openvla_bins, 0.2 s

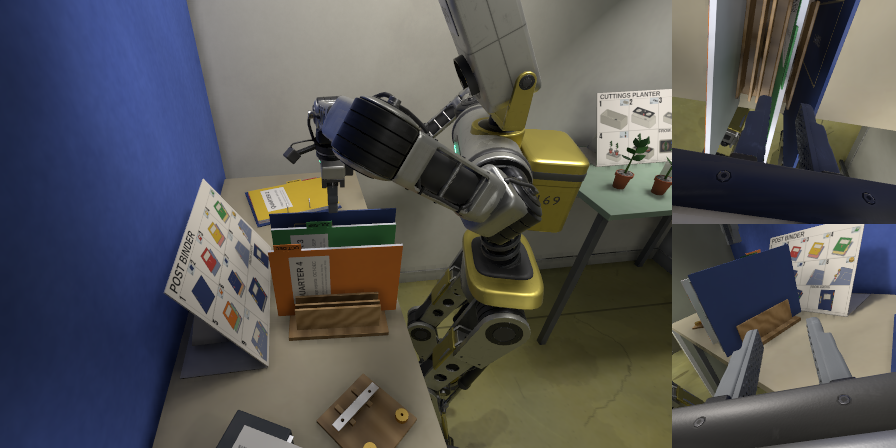R 168 -205 1200, -64 46 -61, -77 -37 52, 40. L -8 -47 833, 1 81 59, -6 -59 80, 23. Base. Camera 1540, -2 -81 -59

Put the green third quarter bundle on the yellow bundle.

128 128 128 128 128 128 92 128 128 128 128 128 128 54 128 128 128
